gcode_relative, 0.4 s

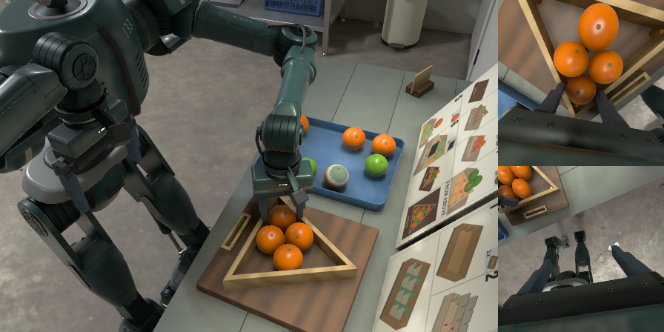R 261 -178 278, 0 0 -100, 0 -100 0, 110. L 450 46 68, 0 0 -100, -82 -57 0, 61. Base. Camera 730 -495 781, -40 61 -69, 86 51 -5

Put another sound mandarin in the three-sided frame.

T2 G91 G1 X2.8 Y29.6 Z38.4
